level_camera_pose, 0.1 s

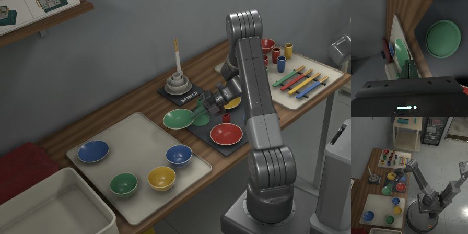R -38 1069 1302, -85 53 -8, 52 85 6, 2. Base. Camera 1155, -7 63 77, 99 11 0
R490767575415553492552585506002 B500500500

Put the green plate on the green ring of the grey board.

R501767583414551497551586503000
